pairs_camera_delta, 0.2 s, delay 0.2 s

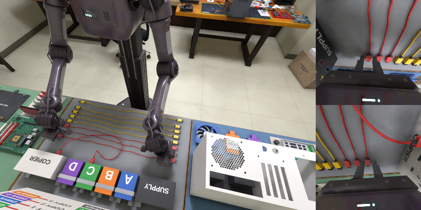R -549 168 812, -30 50 81, -20 80 -56, 25. L 67 277 742, 37 60 71, 21 -80 56, 25. Base. Camera 1540, 1 -58 -82

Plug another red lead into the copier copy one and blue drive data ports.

R: position x=+1 y=+4 z=+7 rotation rx=-0.2 ry=-0.3 rz=-0.2 grip=-25 | L: position x=+0 y=+3 z=+7 rotation rx=-0.2 ry=+0.1 rz=+0.3 grip=-25 | base forward=+0 left=+0 turn_left=+0.0
